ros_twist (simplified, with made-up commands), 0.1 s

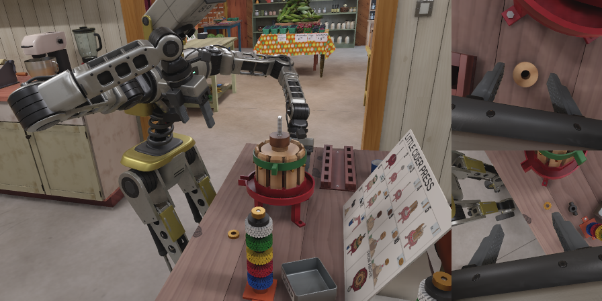R 299 -224 1107, 3 37 -93, 100 -7 0, 72. L 425 142 811, 9 -36 -93, -97 -23 0, 64. Base. Camera 802 -896 1394, -49 77 -41, 86 51 -6

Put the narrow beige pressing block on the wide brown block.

right_twist: {linear: {x: 0.000, y: 0.000, z: 0.000}, angular: {x: 0.00, y: 0.00, z: 0.00}}
right_gripper: {position: 0.072}
left_twist: {linear: {x: -0.001, y: 0.000, z: -0.078}, angular: {x: -0.04, y: 0.00, z: 0.05}}
left_gripper: {position: 0.064}
cmd_vel: {linear: {x: 0.000, y: 0.000}, angular: {z: 0.00}}
